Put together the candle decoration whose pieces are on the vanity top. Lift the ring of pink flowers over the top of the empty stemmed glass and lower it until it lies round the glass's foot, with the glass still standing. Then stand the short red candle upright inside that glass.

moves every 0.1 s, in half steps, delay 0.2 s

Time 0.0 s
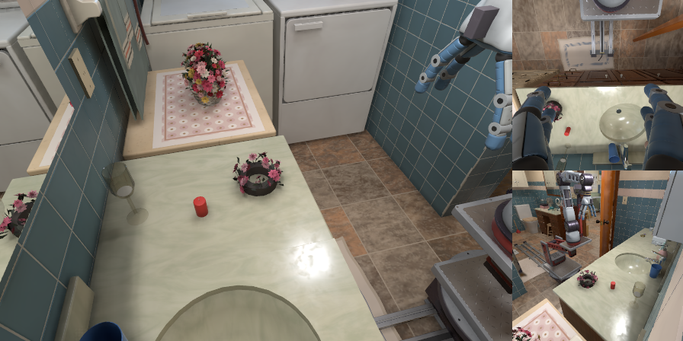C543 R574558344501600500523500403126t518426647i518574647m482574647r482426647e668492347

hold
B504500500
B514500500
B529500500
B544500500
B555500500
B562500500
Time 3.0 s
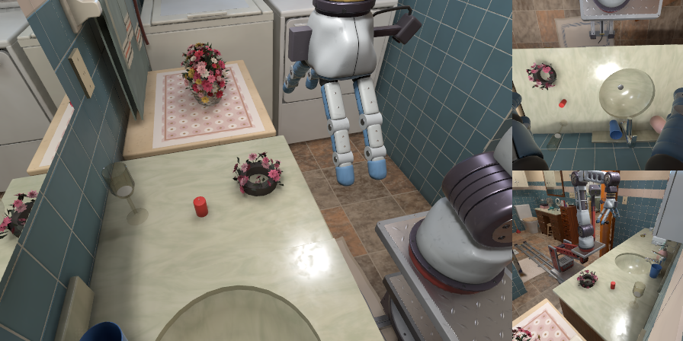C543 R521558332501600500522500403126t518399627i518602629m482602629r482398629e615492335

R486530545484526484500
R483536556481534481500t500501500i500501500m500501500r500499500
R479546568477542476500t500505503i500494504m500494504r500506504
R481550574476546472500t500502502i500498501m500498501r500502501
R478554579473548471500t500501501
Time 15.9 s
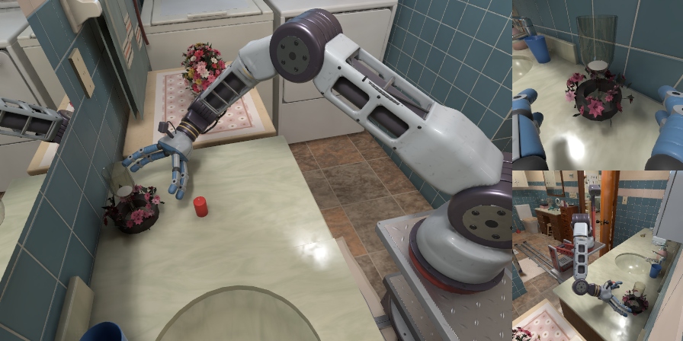C543 R427632383448537423417500556126t518412638i518588638m482590636r482412638e521551389

hold
Rt500502501i500498501m500498502r500502501
Rt500506505i500494505m500493505r500507505
Rt500510507i500489507m500489507r500511507
Rt500511506i500488507m500488507r500512507
Rt500508504i500491505
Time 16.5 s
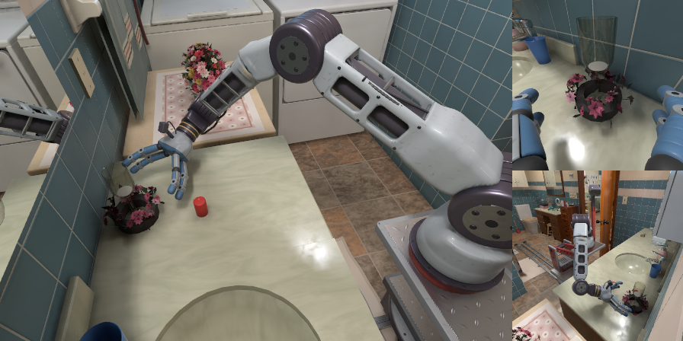C543 R427632383448536423417500556126t518415640i518586639m482586639r482414639e521551389

hold
hold
Rr500501501
R500498500502498499500t500502500i500497501m500497501r500503501
R502486499507494502500t500505500i500494500m500494500r500507500
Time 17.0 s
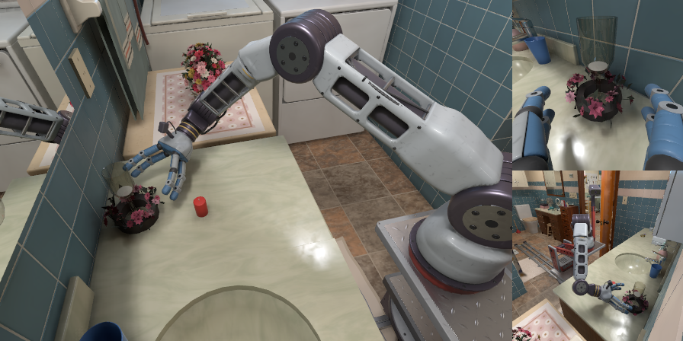C543 R427632383448536423417500556126t518426647i518574646m482574646r482426646e521551389

R504470499514486504500t500508500i500491500m500491500r500510500
R508452497522478503500t500509500i500490500m500490500r500510500
R509440495528472503500t500510500i500490500m500490500r500510500
R513424494534466505500t500508500i500490500m500490500r500510500
R514418491538460506500t500506500i500489500m500489500r500511500
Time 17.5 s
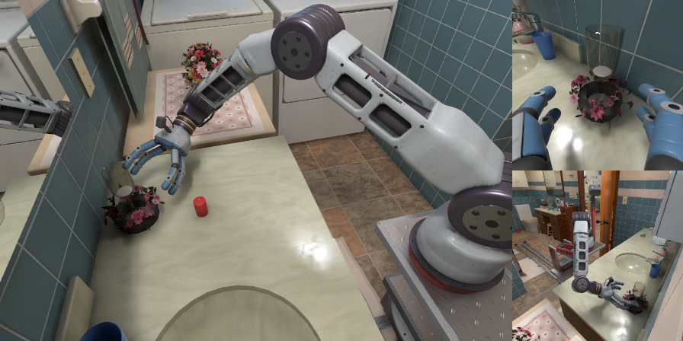C543 R428625383456544422412493546110t518437647i518563647m482563647r482438647e522546386

R518414492541458507500t500505500i500489500m500489500r500511500
R521420488541458507500t500506500i500489500m500489500r500511499
R530434483540460505500t500507500i500489495m500489495r500511494
R544452479540460505500t500508500i500489490m500488490r500511490
R558472472542458505500t500508498i500489486m500489486r500510486
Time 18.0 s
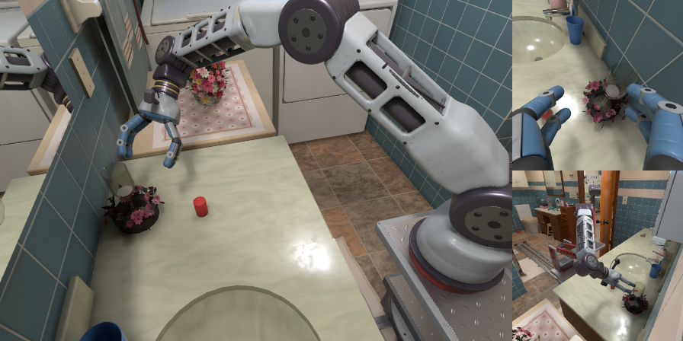C543 R433607381476565428403478513086t518446647i518548647m482548647r482453647e524537380

R570486470542458505500t500509494i500490488m500490488r500510489
R569500468542458505500t500509491i500491493m500495493r500504494
R566512471541458507500t500509488i500497497m500496497r500504498
R552532474541458507500t500509490i500497500m500497500r500504500
R539550478542458505500t500509493
